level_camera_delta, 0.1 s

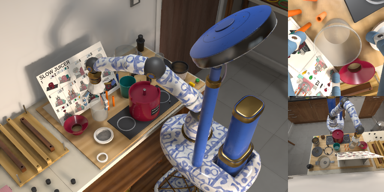R -240 1304 1232, -1 100 0, -26 0 -97, 114, tips 0 -65 147, 56 33 147, -56 33 147. Base. Camera 1433, 0 72 70, 100 0 0

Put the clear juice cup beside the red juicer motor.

R501517500500500501501t500500500i500500500m500500500
